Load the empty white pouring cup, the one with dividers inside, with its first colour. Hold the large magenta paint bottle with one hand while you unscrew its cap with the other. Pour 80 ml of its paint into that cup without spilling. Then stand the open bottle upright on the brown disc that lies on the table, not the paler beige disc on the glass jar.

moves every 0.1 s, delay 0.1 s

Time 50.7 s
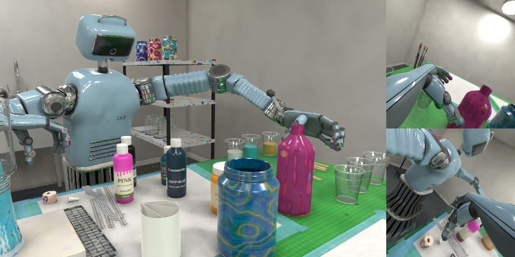C511 R401551437509599513554484583060t516551628i525627627m506628627r489628623l472631606e327539439 L580543449450540423419508558108t516477626i525345627m506345627r488344622l473346605e526506558

done
